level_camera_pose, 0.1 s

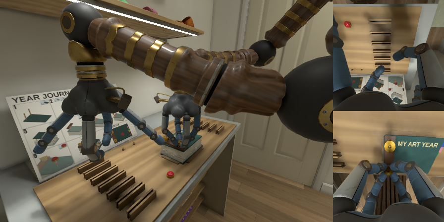R 53 273 504, 0 100 0, 98 0 18, 19, tips 0 -20 179, 20 0 179, 0 19 179, -19 0 179. L -162 212 341, 1 100 -1, 12 -1 -99, 38, tips 0 29 163, 146 0 158, 0 -29 163, -146 0 157. Base. Camera 1168, 0 30 95, 100 1 0
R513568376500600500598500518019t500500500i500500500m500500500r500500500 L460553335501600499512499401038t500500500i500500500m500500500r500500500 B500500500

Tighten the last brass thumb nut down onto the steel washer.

R513568376500600500599500485004t500512493i482501490m500483490r518499490 L460553335500600499512499401038
